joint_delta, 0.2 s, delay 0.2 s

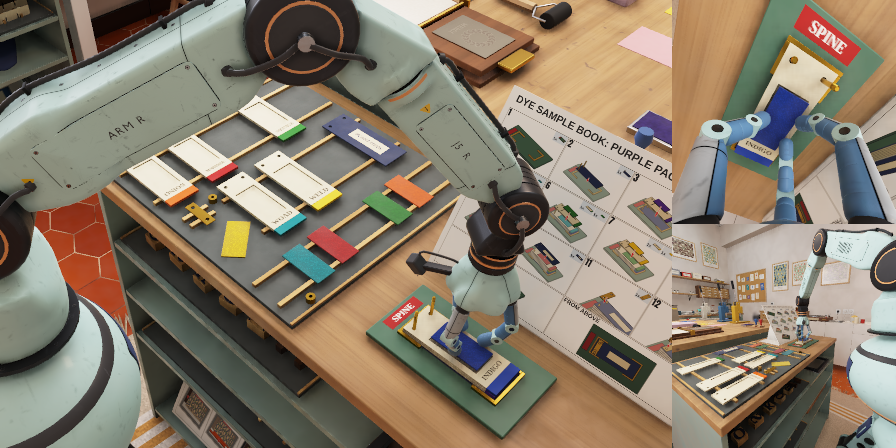R joints 36 50 86 3 42 -39, 436 -335 40, -6 1 -100, 100 2 -6, 31, tips 0 -26 147, 17 13 146, -18 13 145. Torso joints 303. Base. Camera -175 -638 880, 53 48 -70, 70 -72 3

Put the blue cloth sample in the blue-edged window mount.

R500502499500497500485t500509497i496494497m504494498 B500500500
